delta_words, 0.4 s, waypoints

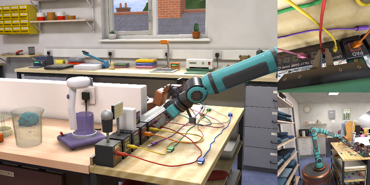R 75 421 1430, -65 71 28, -40 0 -92, 11. Base. Camera 471, 0 19 98, 100 3 0

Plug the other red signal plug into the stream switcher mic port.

R right 1 near 1 tipaway 0 open 15 B500500500
